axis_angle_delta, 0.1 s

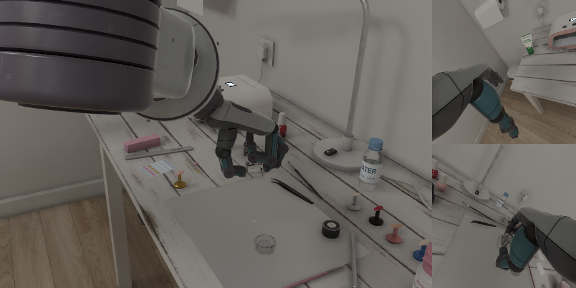R 584 -714 90, -3 -18 -98, 46 -88 14, 18, tips 25 31 134, 26 83 135, 8 56 79. L 818 -61 181, 0 0 -100, -100 0 0, 119, tips 21 13 152, 30 -130 154, 6 -130 154. Camera -144 -888 524, 85 30 -44, 33 -94 1

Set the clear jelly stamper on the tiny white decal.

right position: -2.9 -1.3 -2.5; rotation: -0.12 0.25 0.96 0.5; gripper: 0.2; thumb: 0.0 0.4 -0.2; index: 0.1 -0.6 -0.2; middle: 0.0 -0.1 0.1
left position: 0.0 0.1 0.0; rotation: 0.83 -0.04 0.56 0.1
